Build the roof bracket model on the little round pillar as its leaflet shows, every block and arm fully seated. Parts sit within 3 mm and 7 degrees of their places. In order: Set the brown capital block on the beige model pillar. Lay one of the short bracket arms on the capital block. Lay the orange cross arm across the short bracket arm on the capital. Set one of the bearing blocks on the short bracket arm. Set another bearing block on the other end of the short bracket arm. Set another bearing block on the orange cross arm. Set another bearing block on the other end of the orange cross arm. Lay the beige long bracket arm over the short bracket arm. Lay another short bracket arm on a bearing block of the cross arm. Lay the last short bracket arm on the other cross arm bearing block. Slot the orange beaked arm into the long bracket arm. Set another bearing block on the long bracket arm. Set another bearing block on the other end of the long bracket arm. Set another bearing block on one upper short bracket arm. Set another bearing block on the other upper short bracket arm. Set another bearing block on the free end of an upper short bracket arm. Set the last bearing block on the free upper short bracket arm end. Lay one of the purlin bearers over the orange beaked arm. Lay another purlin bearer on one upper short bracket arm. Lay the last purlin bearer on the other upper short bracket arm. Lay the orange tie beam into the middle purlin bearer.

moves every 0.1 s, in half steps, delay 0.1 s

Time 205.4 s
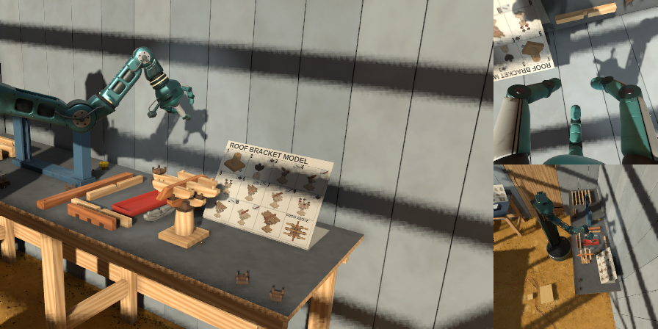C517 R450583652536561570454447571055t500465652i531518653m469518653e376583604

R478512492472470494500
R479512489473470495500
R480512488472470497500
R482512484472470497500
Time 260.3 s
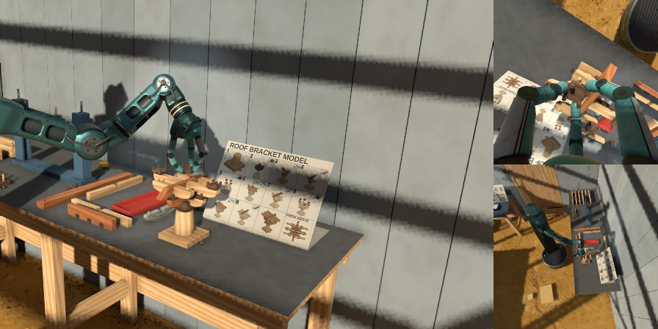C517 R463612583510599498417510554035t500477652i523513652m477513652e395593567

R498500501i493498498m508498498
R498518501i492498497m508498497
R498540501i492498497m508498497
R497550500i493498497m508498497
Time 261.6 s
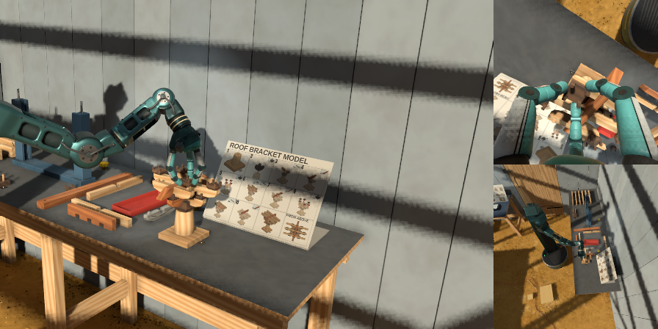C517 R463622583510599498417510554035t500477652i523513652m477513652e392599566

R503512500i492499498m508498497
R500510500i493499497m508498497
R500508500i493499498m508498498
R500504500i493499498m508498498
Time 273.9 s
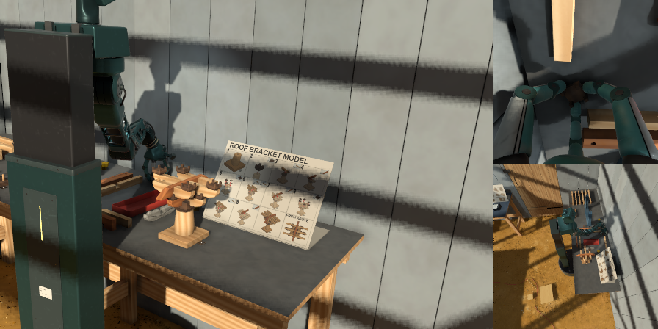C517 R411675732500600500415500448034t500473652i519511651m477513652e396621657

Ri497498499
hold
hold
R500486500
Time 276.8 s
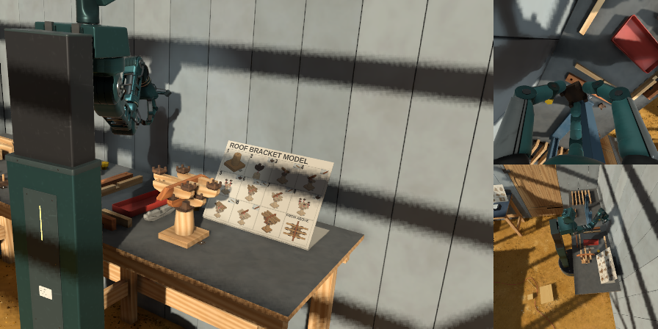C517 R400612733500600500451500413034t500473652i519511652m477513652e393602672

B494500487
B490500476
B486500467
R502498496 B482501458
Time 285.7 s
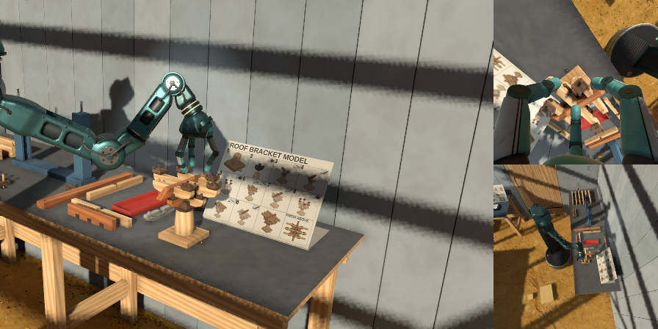C517 R466609574500600500403500523055t500464653i531518653m469518653e408599566

B444502431
B450502435
B457501445
B467500458
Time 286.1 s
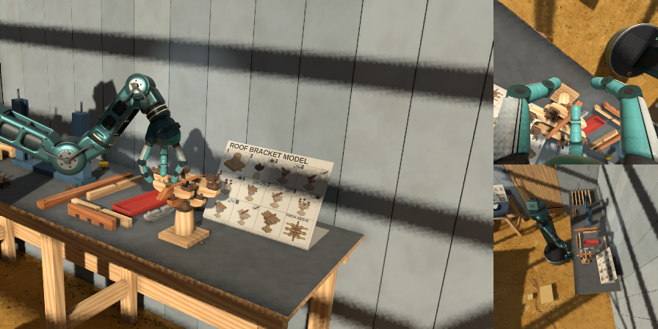C517 R447609549500600500409500541055t500464653i531518653m469518653e388600552

R505504503 B478500472
B490499486
R505504503 B498499502
B501499518
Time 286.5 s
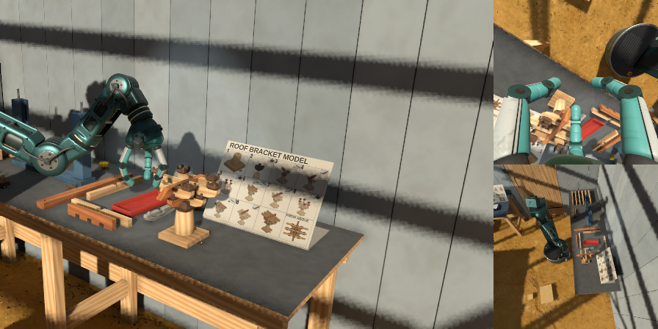C517 R439609542500600500412500547055t500464653i531518653m469518653e378600547

B501499533
R500498503 B500499548
R498496504500498500500 B500499561
R498498504 B500499570
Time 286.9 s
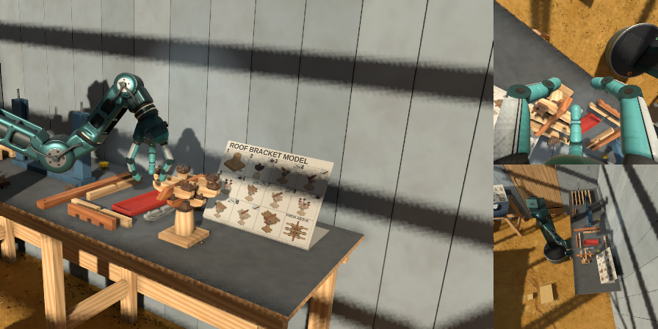C517 R440610558500600500407500537055t500464653i531518653m469518653e379599555

B500499576
B500499577
B500499575
B500499569
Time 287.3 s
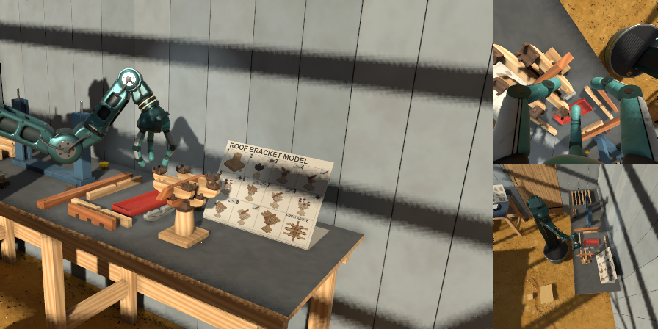C517 R435610592500600500401500516055t500464653i531518653m469518653e375599575

B500499561
B500499549
B500499534
B500499518
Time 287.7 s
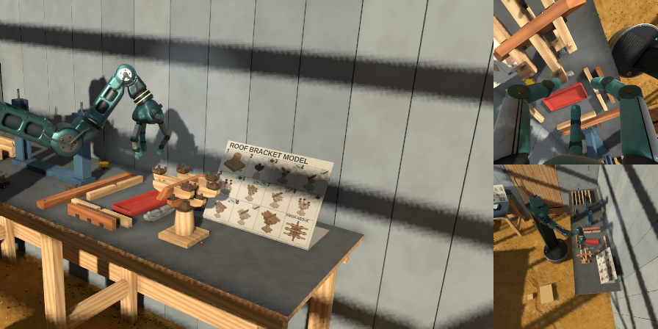C517 R426610615500600500400500500055t500464653i531518653m469518653e370599590

R502500496
hold
hold
hold
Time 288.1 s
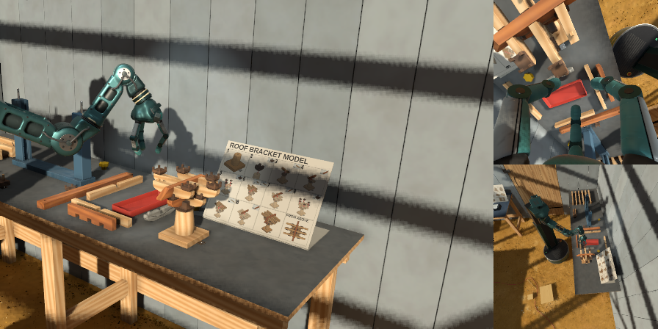C517 R425610618500600500400500498055t500464653i531518653m469518653e368599593

R500500500500502500500
hold
hold
R470508524500494500500 B500500500
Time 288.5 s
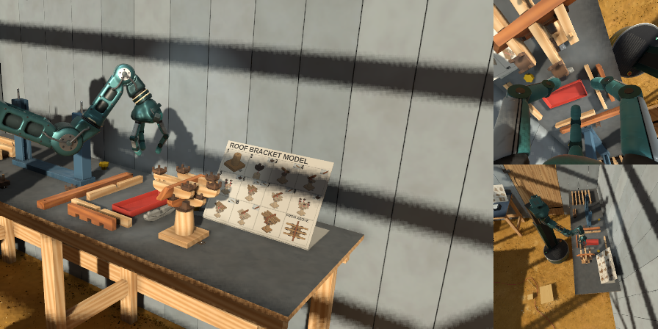C517 R425610617500600500400500499055t500464653i531518653m469518653e369599593

R439518551500486500500
R416524571500482500500
R412524575500480500500
R410524574500480500500
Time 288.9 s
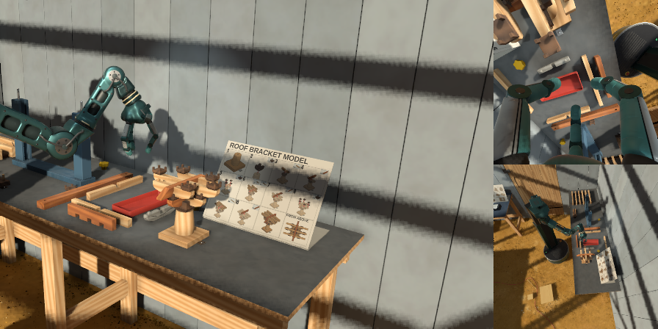C517 R413613628500600500401500490055t500464653i531518653m469518653e362604597

R410526574500480500500
R412524572500482500500
R410524574500480503500
R410524574500480503500
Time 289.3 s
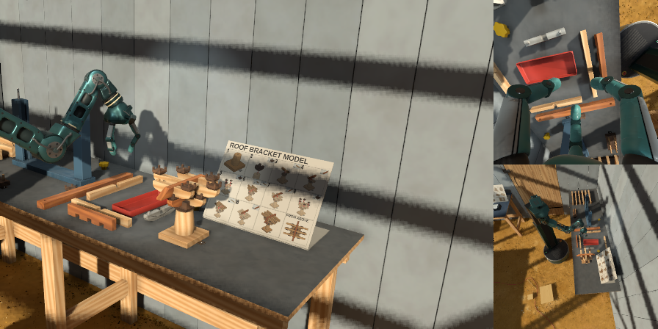C517 R394618643501600500403501476055t500464653i531518653m469518653e350610604

R412526575500480500500
R412526575500482500500
R410524574500480500500
R410526574501480502500
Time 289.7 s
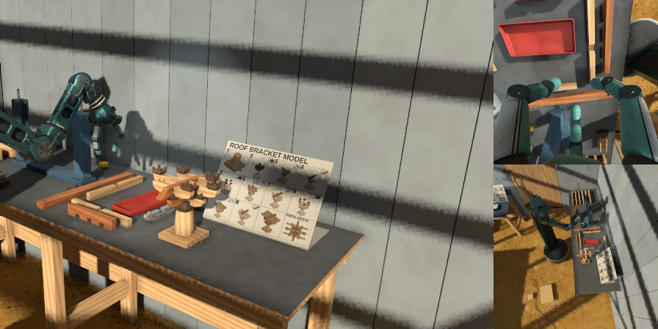C517 R376623658500600499407500463055t500464653i531518653m469518653e338612610

R412526572501480502500
R412530572501482502500
R412534572500480500500
R415542570500480500500
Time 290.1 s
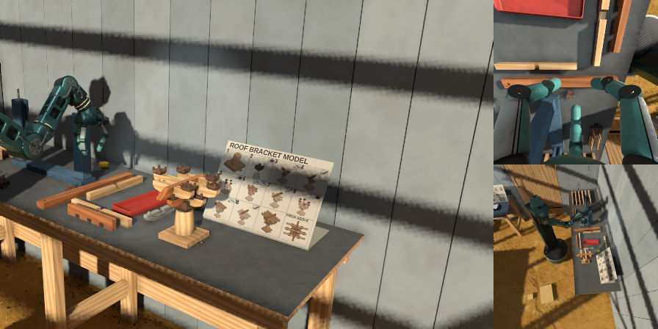C517 R358629673500600499413499450055t500464653i531518653m469518653e328612615

R418550567503480500500
R424562562503482500500
R434576555503482500500
R448590544501480502500
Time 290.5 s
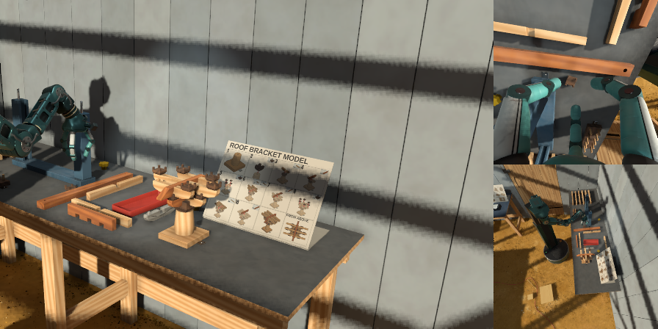C517 R342641687500600499421500439055t500464653i531518653m469518653e318612618

R464600531501482502500
R481596518502486499500
R492582506502490499500
R500548500
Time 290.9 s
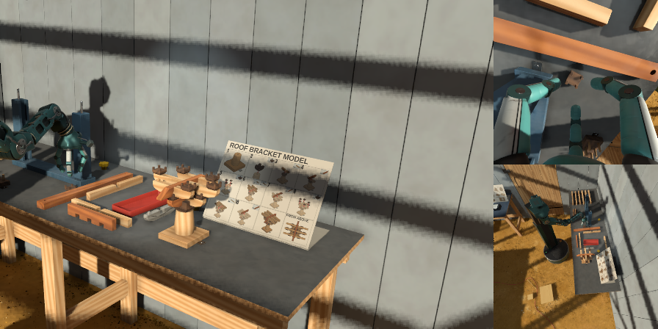C517 R335660693500600499429500430055t500464653i531518653m469518653e314614617

R502518499
hold
hold
R496516501501500502500
R491532502
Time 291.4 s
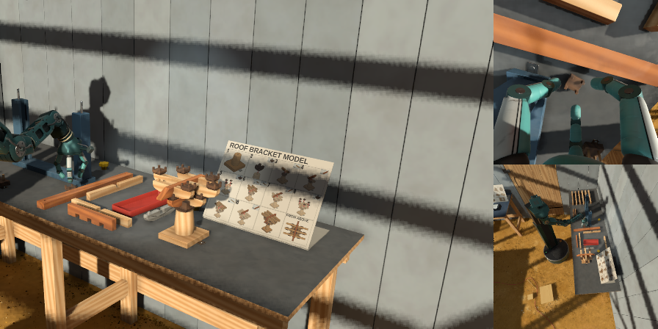C517 R335664693500600500430500429055t500464653i531518653m469518653e313616616

R491544502
R494542502502498499500
R496538501
R497532500
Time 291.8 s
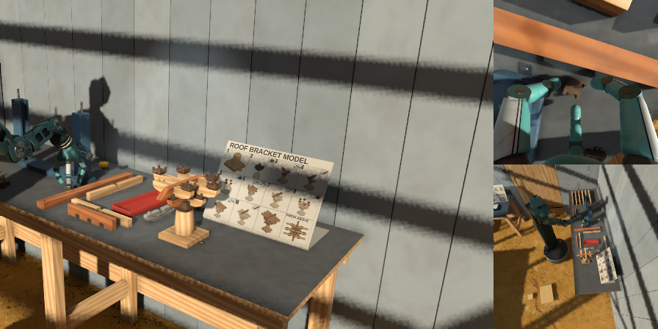C517 R333671693500600500430500429055t500464653i531518653m469518653e313616615

R500518500
hold
hold
Rt500503500i497499500m503499500
Rt500505500i496497500m505497500
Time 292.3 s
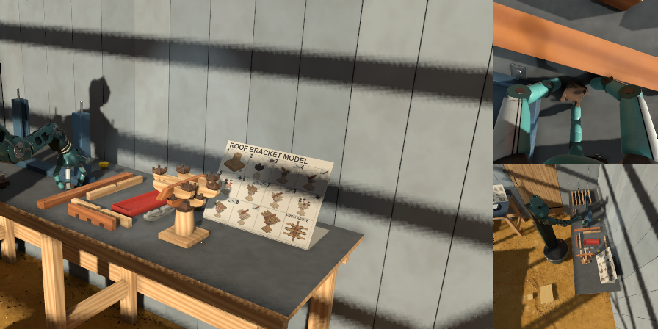C517 R333675694500600500430500428055t500464653i531518653m469518653e313617615

Rt500505500
Rt500505500i496497500m505497500
Rt500505500i496497500m505497500
Rt500505500i496497500
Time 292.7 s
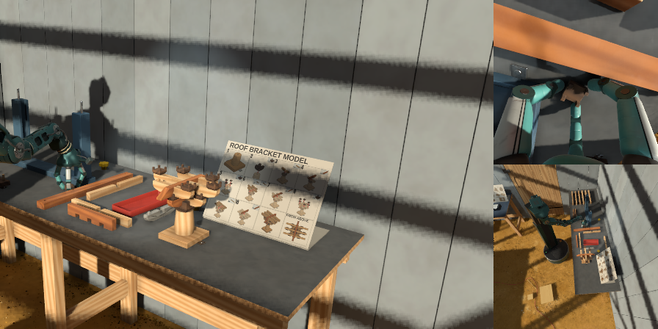C517 R333676693500600500430500428043t500471653i526515653m475515653e313617615

Rt500505500i496497500m505497500
Rt500501500i499499500m501499500
Rt500503499i495497498m505497498
Rt500505498i492496497m507496497
hold
Rm507496497
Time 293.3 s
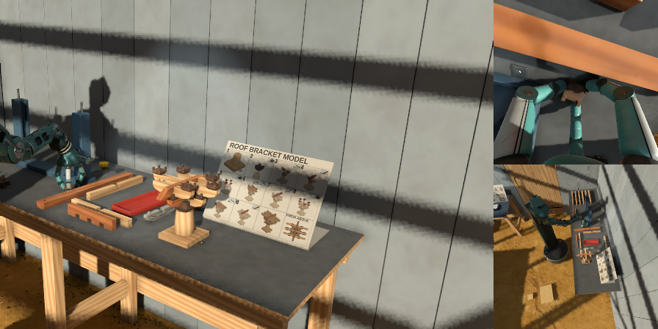C517 R333675693500600500430500428037t500474653i524514653m477513653e313617615

hold
hold
R500496500
R500474500
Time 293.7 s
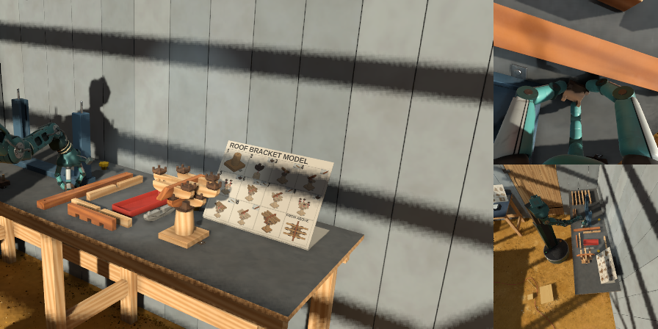C517 R333676693500600500430500428036t500475652i524514653m477513653e313617615

R500448500
R500434500
R500436500
R500458500
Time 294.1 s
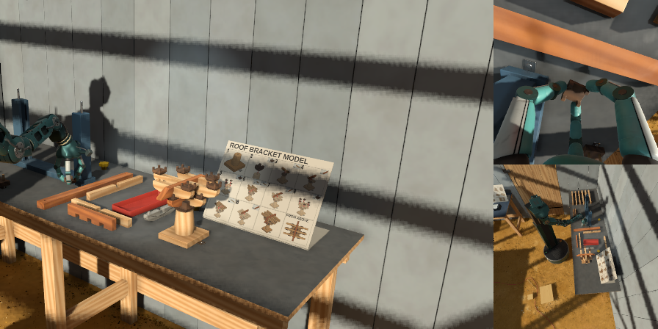C517 R333665693500600501430501428036t500475652i524514653m477513653e313617615

hold
hold
hold
R514464489500510500500
R529430475500522500500
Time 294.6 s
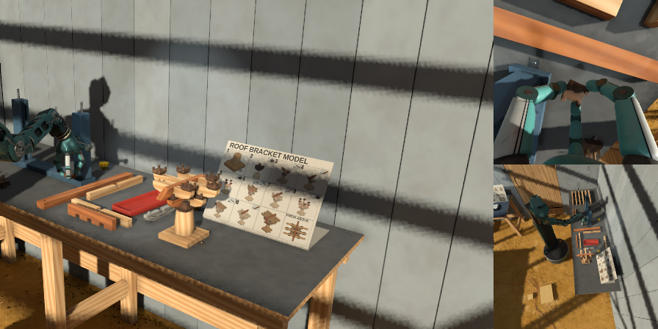C517 R333662694500600500430500428036t500475652i524514653m477513653e313616616

R549422456501528502500
R567438439500530500500
R581452428498530501500
R586460425497530500500
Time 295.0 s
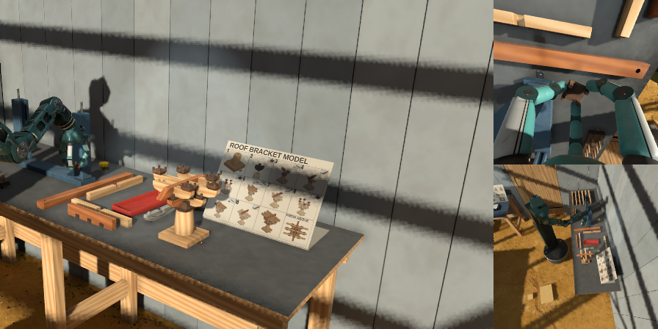C517 R342649686500600502419501441036t500475652i524514653m477513653e316617615

R587464423497530500500
R586464425497530500500
R587464423498530501500
R584466423500530500500
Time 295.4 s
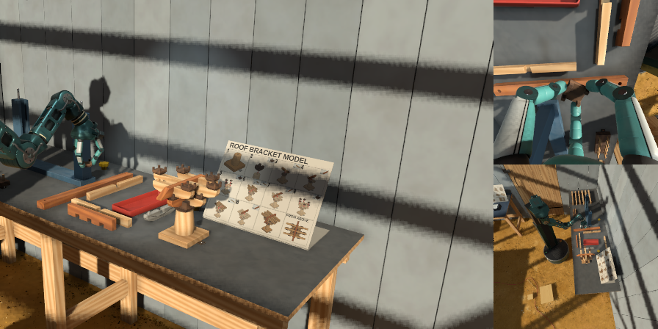C517 R359641670500600501409500459036t500475652i524514653m478513653e325619610

R584466426499530498500
R584464426497530500500
R584462426498530501500
R586464425500530500500i493497497m507497497
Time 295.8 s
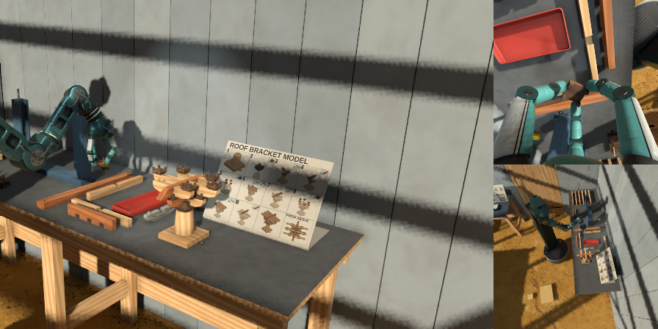C517 R376633655500600501402500480036t500475652i524514653m478513653e335618607

R584464426499530498500i493497497m507497497
R584464426497530500500i493497497m507498497
R584462426498530501500m507498497
R584464426500530500500i493497498m507498498
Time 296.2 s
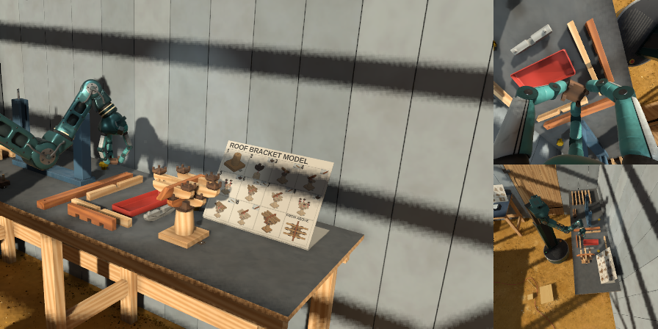C517 R393626640500600501400500501036t500475652i524514652m477513652e346614603

R584464426499530498500i493497498m507498498
R584464426499530498500i493497498m507498498
R583464424500530500500i493497498m508497498
R581464425500530500500i493497498m508497498
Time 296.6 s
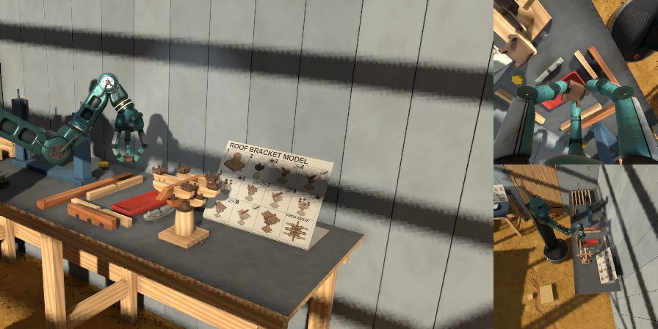C517 R411619624500600501403500522036t500475652i524514652m477513652e358608598

R584464426499530498500i493497498m508497498
R584470426499530498500i493497497m508497497
R581492428499530498500i493497497m508497497
R572520436500528500500i493498497m508498497
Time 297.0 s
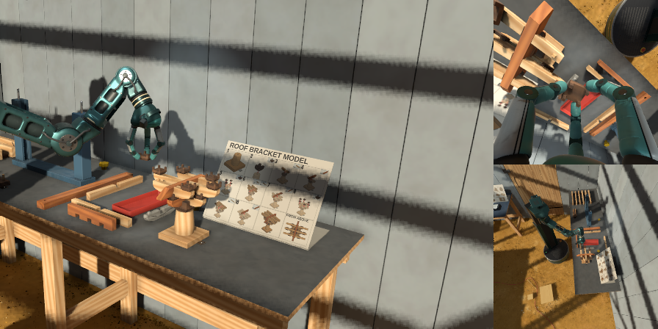C517 R428612609500600501410499543036t500475652i524514652m477513653e370598591

R546550458500520500500i493498498m507498497
R520562484500512497500i493498498m507498497
R502546499i493498498m508498497
R497518502i493498498m508497498
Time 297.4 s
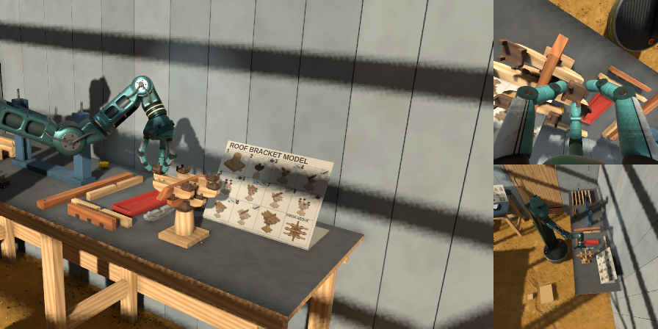C517 R438620599499600501417499556036t500475652i524514652m477513652e374598585

Ri493498498m508498498
R500500500i493498498m508498498
R500502500t500503499i493498498m508497497
R501506502498502501500i493498498m508497497
